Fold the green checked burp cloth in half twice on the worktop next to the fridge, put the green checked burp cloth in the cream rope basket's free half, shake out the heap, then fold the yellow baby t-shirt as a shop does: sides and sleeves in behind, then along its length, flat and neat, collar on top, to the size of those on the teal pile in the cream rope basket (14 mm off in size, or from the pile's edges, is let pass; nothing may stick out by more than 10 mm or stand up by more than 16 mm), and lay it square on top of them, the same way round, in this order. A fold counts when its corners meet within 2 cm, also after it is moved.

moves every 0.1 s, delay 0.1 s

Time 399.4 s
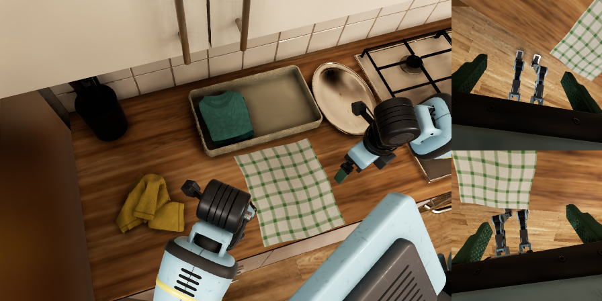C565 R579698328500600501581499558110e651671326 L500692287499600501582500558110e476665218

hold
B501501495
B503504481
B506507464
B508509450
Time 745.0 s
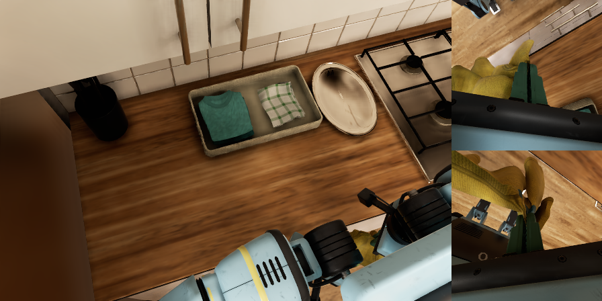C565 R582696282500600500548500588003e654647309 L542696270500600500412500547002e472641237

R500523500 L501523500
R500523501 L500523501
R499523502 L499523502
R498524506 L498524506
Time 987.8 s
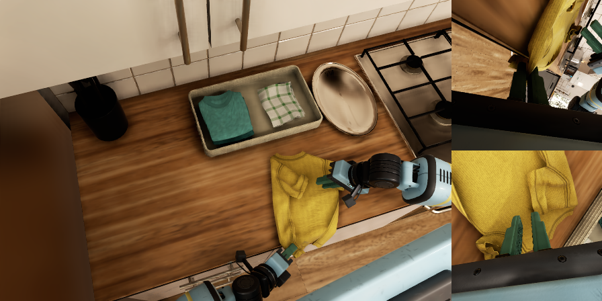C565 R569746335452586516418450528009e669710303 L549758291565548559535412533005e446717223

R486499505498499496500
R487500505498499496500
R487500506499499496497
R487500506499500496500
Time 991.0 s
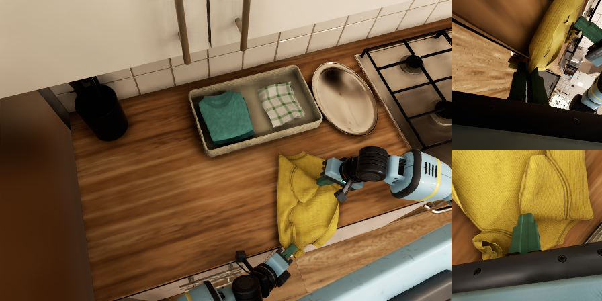C565 R571753338464592511412462528000e664710305 L549758291565548559535412533005e446717223

R502492499
R501496500
hold
hold
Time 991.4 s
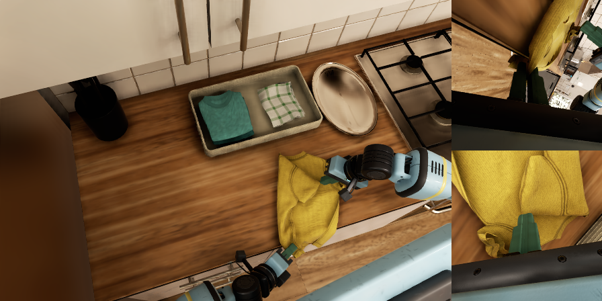C565 R573749337464592511412462528000e665708304 L549758291565548559535412533005e446717223

R497500502500500498500
R495499503499501497500
R492499505499502497500
R490499507499502496500
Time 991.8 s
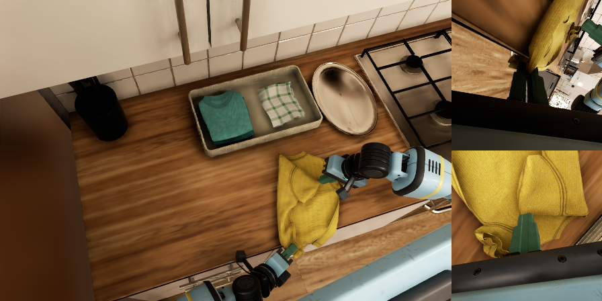C565 R571748338466593511411464528000e662708305 L549758291565548559535412533005e446717223

R490499507498502495500
R490499506498502495500
R490500506498502495500
R490500505498502495500
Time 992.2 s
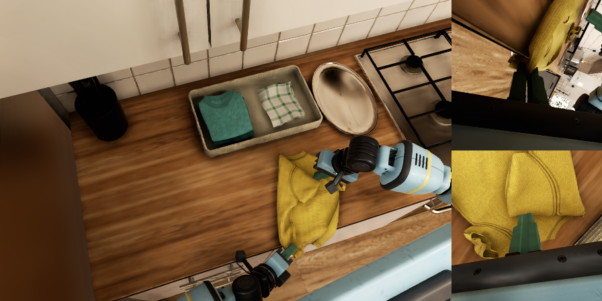C565 R567748341473596509410471532000e653706307 L549758291565548559535412533005e446717223

R490500505499502496500
R490500505499502496500
R490500505499502495500
R491500505498502495500
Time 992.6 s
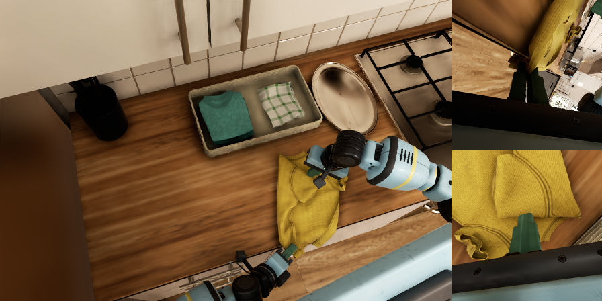C565 R563748343479598507409478536000e644705307 L549758291565548559535412533005e446717223

R491500505498502495500
R491500504499502496500
R490502504
R489504505500500499500
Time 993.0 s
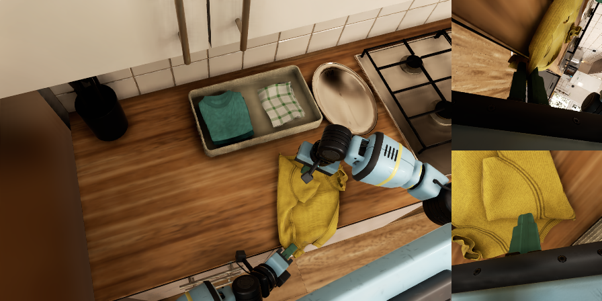C565 R559748345487599505409486539000e634703307 L549758291565548559535412533005e446717223

R489507504
R490509503
R493510502e492501499
R496511501
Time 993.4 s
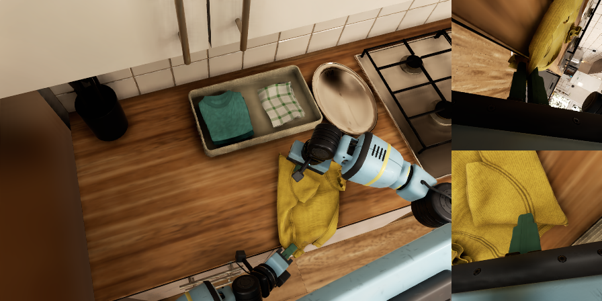C565 R554751347488599505409487539000e627705306 L549758291565548559535412533005e446717223

R498511501
R498513501
R496508501
R493504501
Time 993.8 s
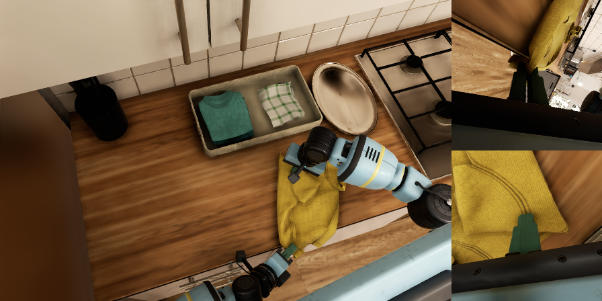C565 R552756347488599505409487539000e626706306 L549758291565548559535412533005e446717223

R489500501
R487500501
R486500502
R487500502
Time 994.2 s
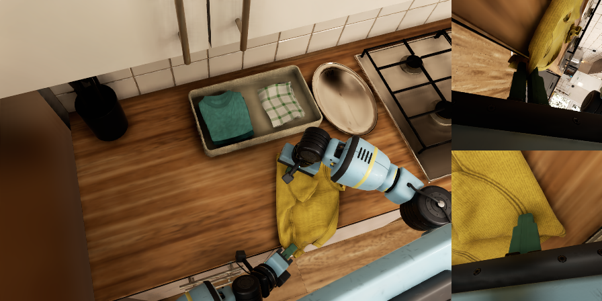C565 R548757348488599505409487539000e621707305 L549758291565548559535412533005e446717223

R489500501
R491500501
R493500502
R495500501
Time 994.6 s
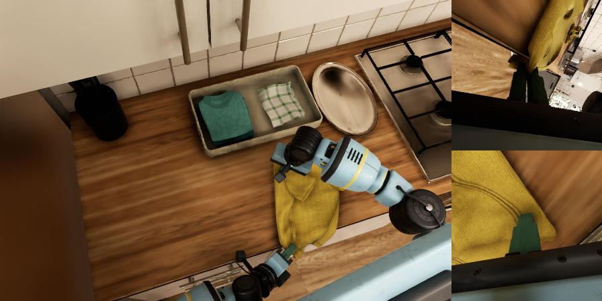C565 R543757349488599505409487539000e614707303 L549758291565548559535412533005e446717223

R497500500
hold
hold
R498500501
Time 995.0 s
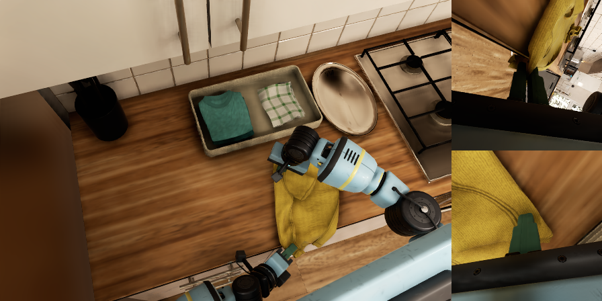C565 R542757349488599505409487539000e612708302 L549758291565548559535412533005e446717223

R497501501501501501500
R494501501
R493500501
R491500501
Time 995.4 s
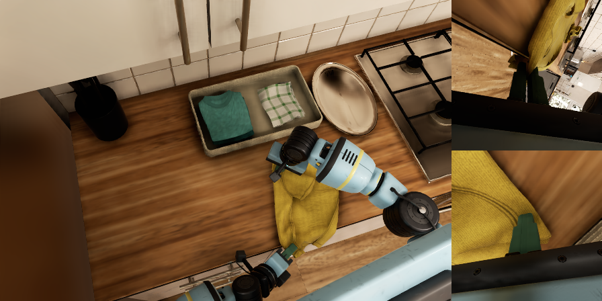C565 R540757349487599506409486539000e611708301 L549758291565548559535412533005e446717223

R491500501
R492500501
R493500502
R495499501
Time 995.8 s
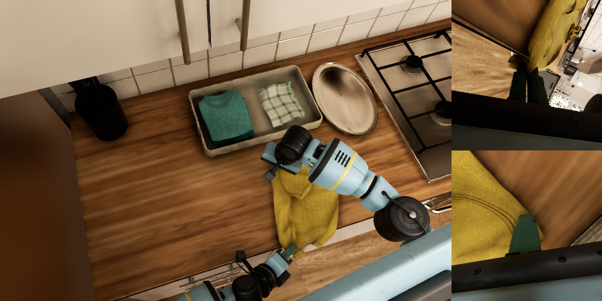C565 R536757350487599506409486539000e604708299 L549758291565548559535412533005e446717223

R497498500
R500495501
R500493500
R500492500
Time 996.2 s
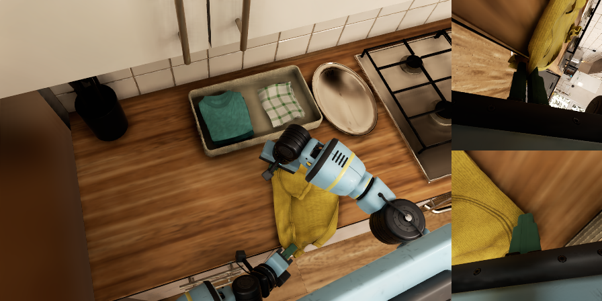C565 R535756350487599506409486539000e601707297 L549758291565548559535412533005e446717223

R500492500
R500493500
R501495500500500500507
R506494499499501500500
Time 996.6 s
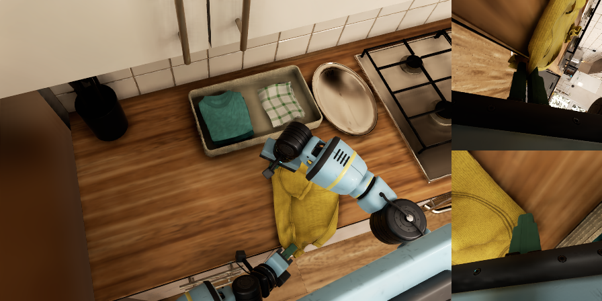C565 R535753350487599506409486539000e601706296 L549758291565548559535412533005e446717223

R512492499497504501511
R519489499496506503500
R524486499495507503507e534491514
R527486498494508503500
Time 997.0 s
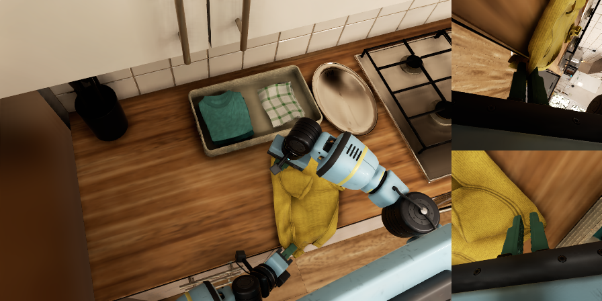C565 R542749349485599503412485546018e609704300 L549758291565548559535412533005e446717223

R527487497494508503505
R527489498494509503500
R527490498494510503504
R528491498495511502500
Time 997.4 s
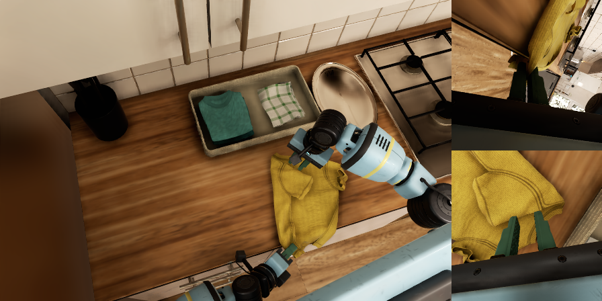C565 R552744349481598497419486556023e624702305 L549758291565548559535412533005e446717223

R528491498495511502504
R528492497495511502500
R528494497495511502503
R526495498495511502500e530498499
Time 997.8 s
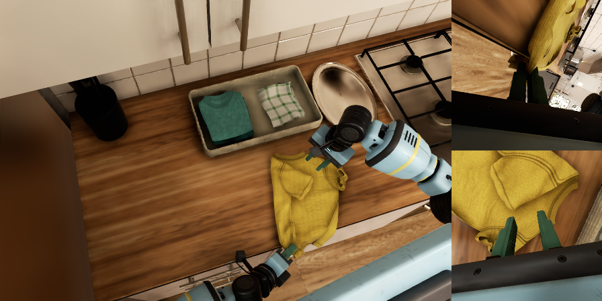C565 R566739348476597493432488572034e639702307 L549758291565548559535412533005e446717223

R522496498496509501500
R517496498497506501500
R511498498498504501500
R506499500499503500500
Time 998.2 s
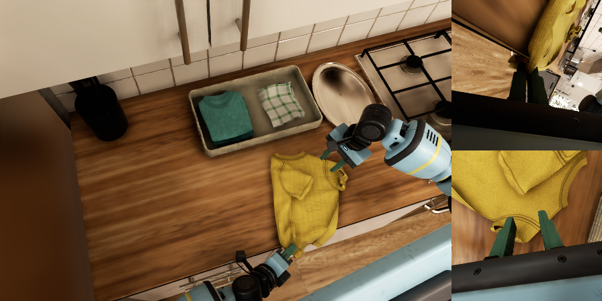C565 R575737347473596491441491580034e650702306 L549758291565548559535412533005e446717223

hold
hold
hold
R499500499501503500500
R499500497503507499500
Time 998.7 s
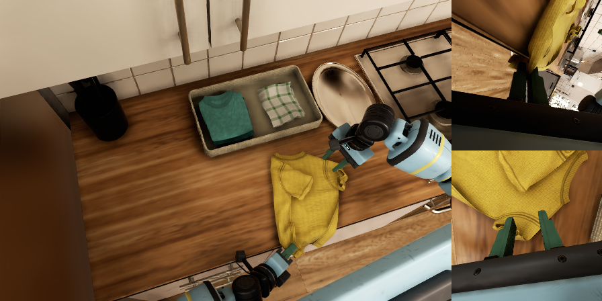C565 R576737347473596491443491582034e651702306 L549758291565548559535412533005e446717223

R499500496505511499500
R499500496506514498500
R499500496506516498500
R498499495506516498500
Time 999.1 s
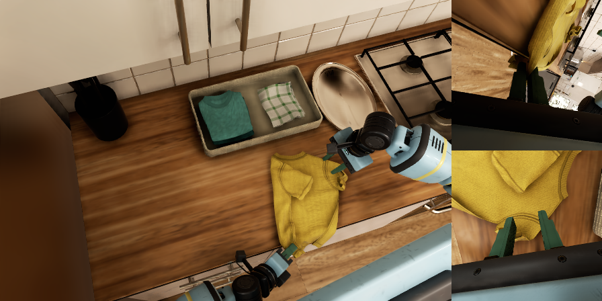C565 R576737345474597502456486589034e655701306 L549758291565548559535412533005e446717223

R499499495506515498500
R499499496506515498500e502491498
R500500497506515498500e501490498
R500500496507516498500
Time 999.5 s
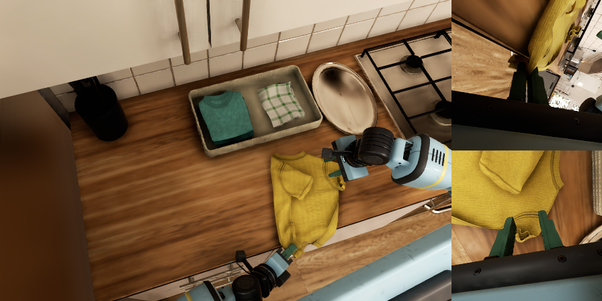C565 R575737343479596517478479595034e657698305 L549758291565548559535412533005e446717223

R500499496507516498500
R500499497506515498500
R501500497506515498500
R501500498506516498500
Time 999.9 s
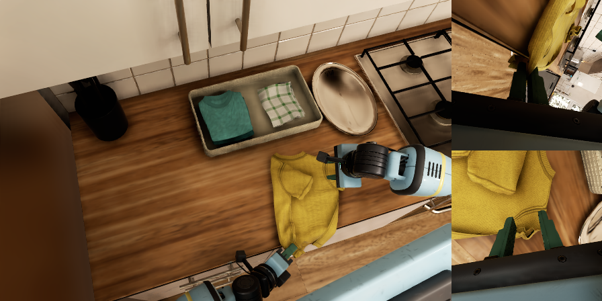C565 R575737342487594530500469595034e656695304 L549758291565548559535412533005e446717223

R501499498506516498500
R501499498506515498500
R502499498507515498500
R503499498507515497500
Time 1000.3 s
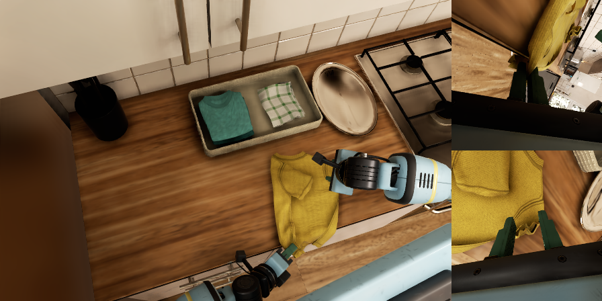C565 R575737341498591541521460589034e652693304 L549758291565548559535412533005e446717223

R503499499506515497500e488492499
R502499499506516498500
R502500499506516498500
R503500500506515498500
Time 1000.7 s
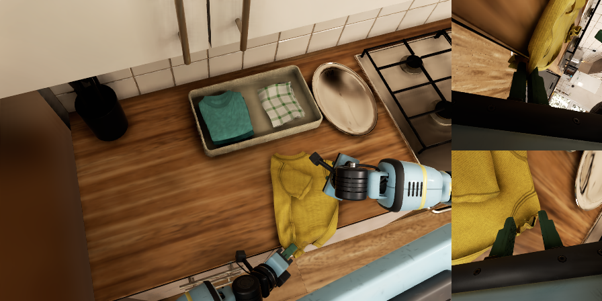C565 R577736340512587549539451578034e647690304 L549758291565548559535412533005e446717223

R504499500507515498500
R503500499507516498500e484494498
R503500499506516498500e483491497
R503501499506515498500e483487495
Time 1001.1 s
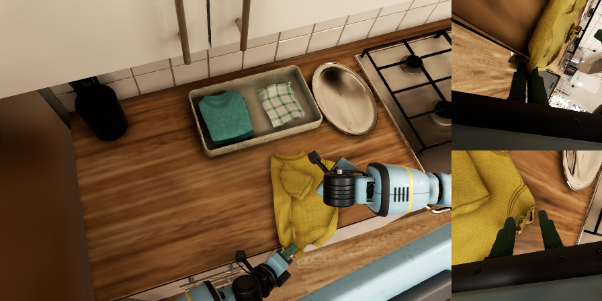C565 R578736340527581552555443561034e640688304 L550758291565548559535412533005e446717223

R503501498506515498500e482486494
R503501499506515498500e481489494
R503501499506515498500e480488493
R504503498506516498500e480490493
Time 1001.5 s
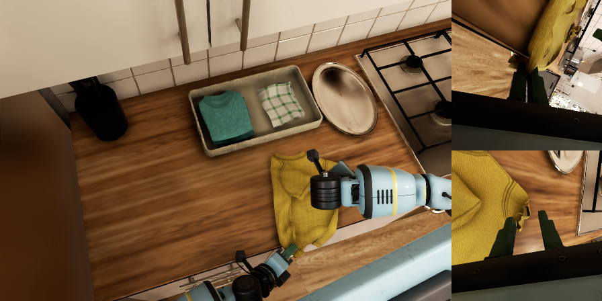C565 R579737340541575552565436541034e633683302 L549758291565548559535412533005e446717223

R504502498507516498500e479492493
R504503499507515498500e479494493
R503503499506515498500e481501496
R503504498506515498497
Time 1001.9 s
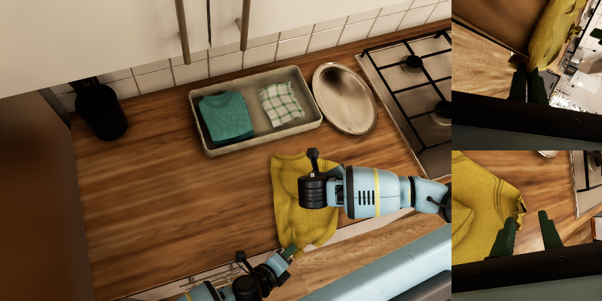C565 R581738339555569547570431518034e624679298 L549758291565548559535412533005e446717223

R504505499506515498500
R504505499506515498500e483504496
R504507499505513498500e483500494
R505508500504510499500e490502497
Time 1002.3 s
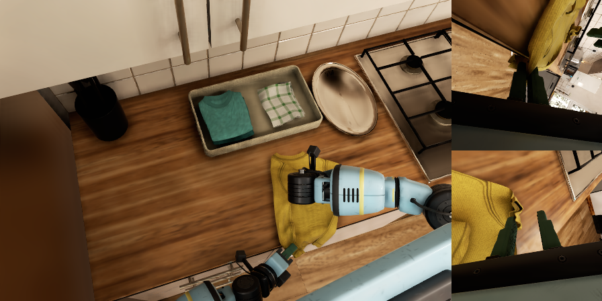C565 R583740338567563539570428495031e617682297 L549758291565548559535412533005e446717223

R509512503
R513516506501501500500
R512514506
R508510504
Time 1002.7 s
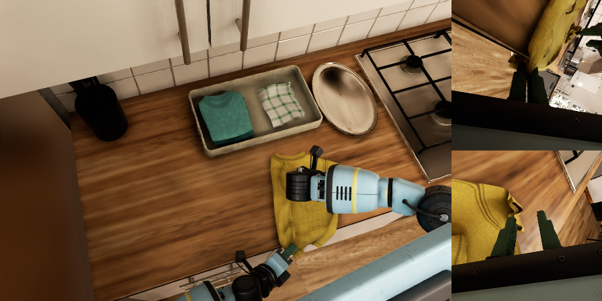C565 R586745340571561535568428486031e616684298 L549758291565548559535412533005e446717223

R504505502
hold
hold
hold
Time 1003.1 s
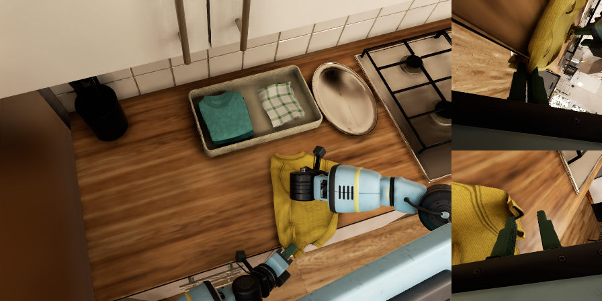C565 R589748341571561535568428486031e617685299 L549758291565548559535412533005e446717223

R494502504500501500507
R489505507500501500509
R493508507
R500509505
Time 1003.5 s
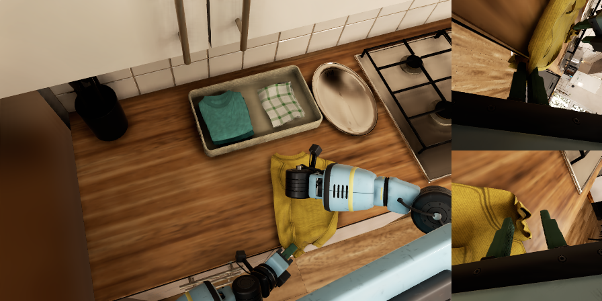C565 R586750343572561534568428485040e614687299 L549758291565548559535412533005e446717223

R507507504
R511503504
R512500505
R511500505
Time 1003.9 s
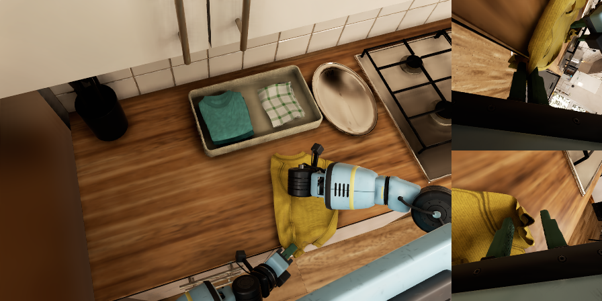C565 R589752345572561535568428485040e616689300 L549758291565548559535412533005e446717223

R511499505e507495501
R510499504
hold
hold
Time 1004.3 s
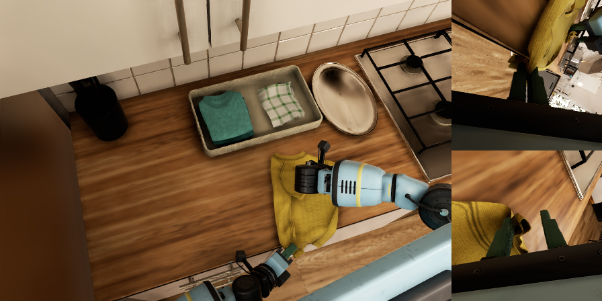C565 R594752347572561535568428485040e619687300 L549758291565548559535412533005e446717223

R500500500
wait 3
R502500500500500500495
R503500501500500500492
R503502501
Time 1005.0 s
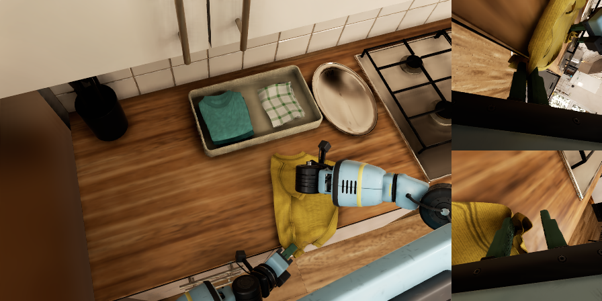C565 R594752347572561535568428485040e620687301 L549758291565548559535412533005e446717223

R503503501499500499492
R502504501
R501504502500500500492
R500503502
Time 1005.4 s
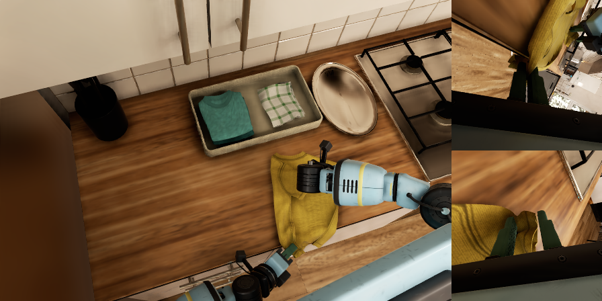C565 R595753347572560534567428486032e621688301 L549758291565548559535412533005e446717223

R500502501500500500492
R499502500
R499501500500500500492
hold
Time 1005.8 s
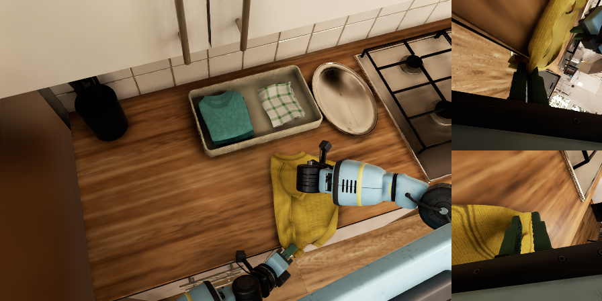C565 R595754348572560534567428486016e620689301 L549758291565548559535412533005e446717223

R500500500500500500497
hold
hold
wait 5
R500497499499502503506
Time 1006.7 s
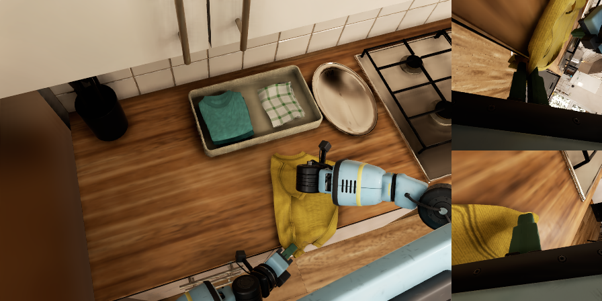C565 R595754348572560534567428486000e620689301 L549758291565548559535412533005e446717223

R501493498497504506509
R502490498496505509500
R503489497495506512504
R502490497494507513500
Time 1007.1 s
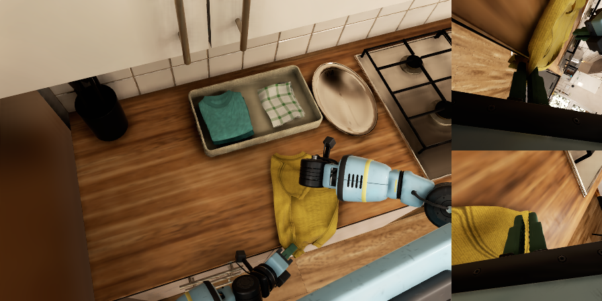C565 R595751347568567528572433485008e624687302 L549758291565548559535412533005e446717223

R502492497494507512504
R503495496495507512500
R503498496496508512503e518497501
R503500496497508512500e519497500
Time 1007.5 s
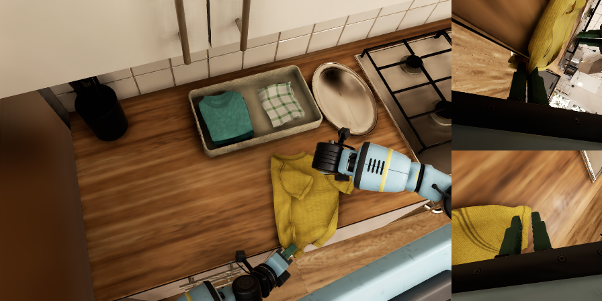C565 R596748346558579517581444483016e632685302 L549758291565548559535412533005e446717223

R503502496499508512500e521499501
R504502496500509512500e523500501
R504502496499509513505e525500500
R504502496499509513500
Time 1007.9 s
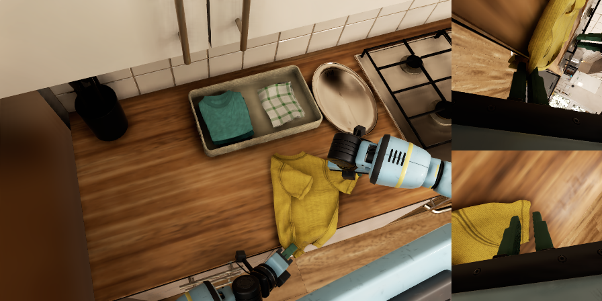C565 R598748344542590507588462472019e641685303 L549758291565548559535412533005e446717223

R503501496500509512503
R503501496499508512500
R503500496499508512503
R502501497499509512500
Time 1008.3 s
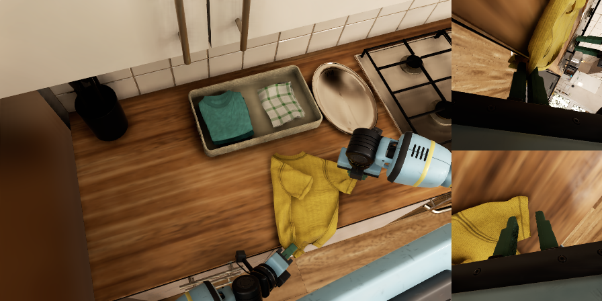C565 R599749342527596502589476462027e652685302 L549758291565548559535412533005e446717223

R501502498500509512500
R501507499500508511500
R501512499501507509500
R500514500501506506500
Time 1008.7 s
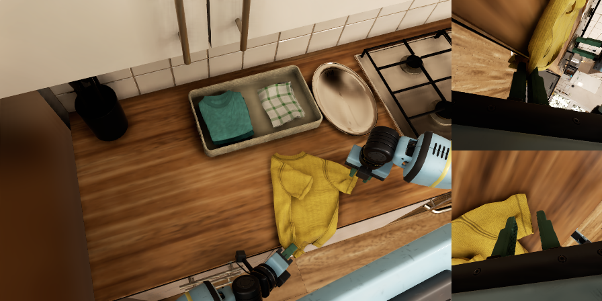C565 R600750341507600499586494449030e662688301 L549758291565548559535412533005e446717223

R499511500501504504500
R500506500
R500502500500500501500
hold
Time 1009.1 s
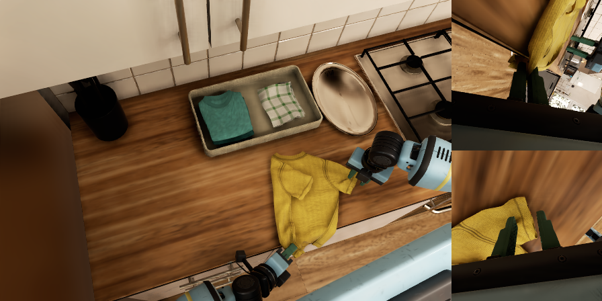C565 R600754341500600500583500444030e666691301 L549758291565548559535412533005e446717223

hold
R501504501
R501507501
R501508501e497499501
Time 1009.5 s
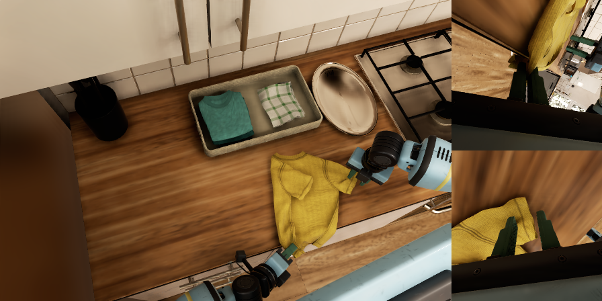C565 R600755341499600500583501444030e666691301 L549758291565548559535412533005e446717223

R501507501500501499500e497500501
R501504501e498501501
R500502500500500500500
hold
